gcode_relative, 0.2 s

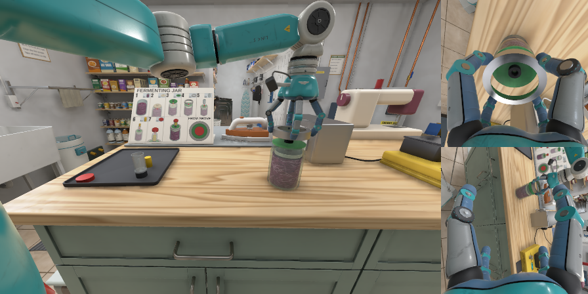R 374 -254 311, 15 83 -54, 98 -5 19, 126, tips 0 -73 123, 72 0 123, 0 72 123, -72 0 123. L 547 163 156, 0 1 -100, -39 92 1, 82, tips 0 48 123, 47 0 123, 0 -48 123, -48 0 123. Base. Head 40 19. Camera 147 61 240, 72 61 -33, 65 -76 0

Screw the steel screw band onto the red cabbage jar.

T2 G91 G1 X-0.3 Y-0.3 Z-15.1 A0.0 B0.0 C0.0 S67.2
T2 M100 (index) 0.0 -1.0 0.0
T2 M100 (ring) 0.0 -1.0 0.0
